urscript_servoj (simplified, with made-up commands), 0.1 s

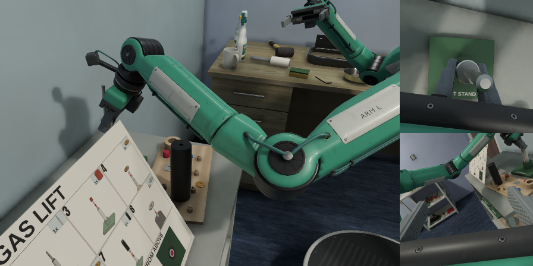R joints 41 28 -24 109 -63 70 -26, 519 -52 348, -17 98 -7, 94 14 -31, 110. L joints 45 53 -22 79 -136 84 28, 702 603 159, 44 22 -87, 43 -90 0, 27. Torso joints 607. Camera 99 1016 549, 53 -69 -50, -78 -63 4
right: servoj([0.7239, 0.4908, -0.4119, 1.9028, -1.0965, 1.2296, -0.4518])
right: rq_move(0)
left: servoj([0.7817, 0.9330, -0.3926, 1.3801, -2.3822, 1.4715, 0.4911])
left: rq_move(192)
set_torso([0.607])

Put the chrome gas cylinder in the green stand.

left: servoj([0.7838, 0.9328, -0.3928, 1.3787, -2.3811, 1.4737, 0.4899])
left: rq_move(162)
